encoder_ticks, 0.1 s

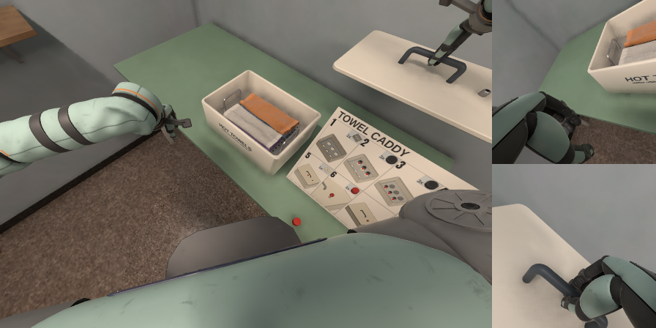R joints 45 114 -40 103 103 -88 103, 413 -575 1150, 3 3 -100, 49 -87 -1, 0, tips 13 35 103, 18 47 105, 3 46 104. L joints 68 51 -63 123 77 -108 117, 459 109 997, 0 1 -100, -100 0 0, 29, tips 13 -19 104, 18 -60 105, 3 -60 105. Torso joints 295. Base. Camera 97 -18 1405, 45 -12 -88, -22 -97 2
2563,3344,1588,3217,3219,1047,3215,0,13,35,103,18,47,105,3,46,104,2816,2629,1327,3444,2920,821,3375,29,13,-19,104,18,-60,105,3,-60,105,295,0,0,2048

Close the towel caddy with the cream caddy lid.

2584,3290,1624,3243,3224,946,3298,0,18,60,90,16,26,94,4,38,100,2815,2630,1327,3445,2920,821,3375,28,13,-19,104,18,-60,105,3,-60,105,295,0,0,2048
